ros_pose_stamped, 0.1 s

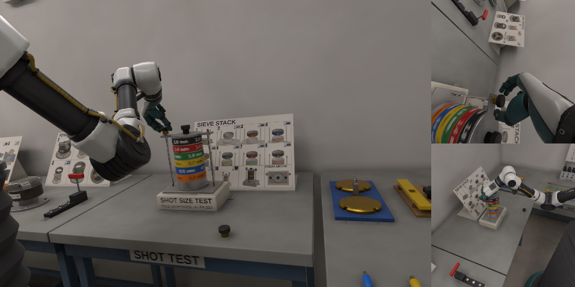R 570 -392 278, 36 -43 -82, 76 65 -1, 41, tips 15 19 124, 23 74 125, 6 74 125, -10 40 65, -22 39 59. Base. Camera -421 -513 367, 98 -5 -17, -7 -99 -11
pose: {position: {x: 0.5695, y: -0.3918, z: 0.2780}, orientation: {x: 0.398, y: 0.868, z: -0.128, w: 0.267}}
gripper: {position: 0.0406}
thumb: {thumb_x: 0.0148, thumb_y: 0.0187, thumb_z: 0.1239}
index: {index_x: 0.0232, index_y: 0.0742, index_z: 0.1248}
middle: {middle_x: 0.0061, middle_y: 0.0745, middle_z: 0.1251}
ring: {ring_x: -0.0098, ring_y: 0.0395, ring_z: 0.0648}
little: {little_x: -0.0216, little_y: 0.0390, little_z: 0.0589}
base: {forward: 0.0000, left: 0.0000, turn_left: 0.000}

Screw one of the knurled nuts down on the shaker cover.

pose: {position: {x: 0.5693, y: -0.3935, z: 0.2782}, orientation: {x: 0.244, y: 0.925, z: -0.071, w: 0.282}}
gripper: {position: 0.0408}
thumb: {thumb_x: 0.0146, thumb_y: 0.0180, thumb_z: 0.1243}
index: {index_x: 0.0232, index_y: 0.0740, index_z: 0.1248}
middle: {middle_x: 0.0060, middle_y: 0.0741, middle_z: 0.1253}
ring: {ring_x: -0.0098, ring_y: 0.0403, ring_z: 0.0653}
little: {little_x: -0.0213, little_y: 0.0390, little_z: 0.0585}
base: {forward: -0.0001, left: 0.0001, turn_left: 0.000}
